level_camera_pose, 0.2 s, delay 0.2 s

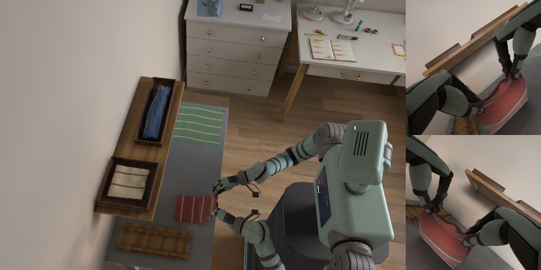R 101 1198 504, -55 80 -23, -82 -57 -3, 0, tips 14 34 106, 18 44 106, 2 40 106. L 89 1198 415, -47 80 37, 78 57 -25, 0, tips 11 -31 105, 15 -43 106, 2 -40 106. Base. Camera 2111, 3 83 55, 100 -4 0
R525800376445580477418443497000t500500500i500500500m500500500 L522799354453580537578557475000t500500500i500500500m500500500 B500500500

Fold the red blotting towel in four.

R524788376458588478410457497000t501523491i498485494m502492496 L521787354466588533586543472000t503478491i501514494m502507496
